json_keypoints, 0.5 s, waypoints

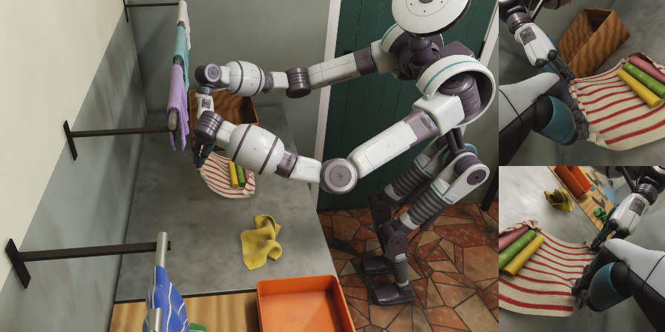R 930 -66 960, 29 0 -96, 0 100 0, 0, tips 16 50 153, 33 57 153, 5 66 155. L 932 98 958, 27 0 -96, -1 100 0, 0, tips 20 -48 154, 26 -60 154, 5 -61 155. Base. Camera 867 1406 1913, -7 -79 -60, -100 10 -1
{"right": {"points": [895.1, -66.3, 1075.1, 930.1, -76.0, 960.3, 930.0, -56.0, 960.3], "thumb": [16.5, 50.0, 153.1], "index": [32.5, 57.2, 153.2], "middle": [4.9, 65.7, 155.4]}, "left": {"points": [899.5, 98.0, 1073.9, 932.2, 107.8, 958.4, 932.3, 87.8, 958.5], "thumb": [19.6, -47.9, 154.1], "index": [26.2, -59.8, 153.6], "middle": [5.1, -60.7, 154.7]}, "base": [0.0, 0.0, 0.000]}

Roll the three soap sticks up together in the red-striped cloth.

{"right": {"points": [849.6, -66.2, 1102.8, 877.3, -76.4, 986.0, 877.3, -56.2, 986.0], "thumb": [24.4, 76.1, 143.0], "index": [28.8, 45.2, 147.6], "middle": [6.5, 55.1, 150.2]}, "left": {"points": [853.4, 98.1, 1101.9, 878.7, 107.9, 984.6, 878.9, 87.9, 984.6], "thumb": [24.2, -75.8, 143.2], "index": [29.0, -44.3, 146.8], "middle": [6.6, -52.7, 150.5]}, "base": [0.2, -0.2, -0.001]}
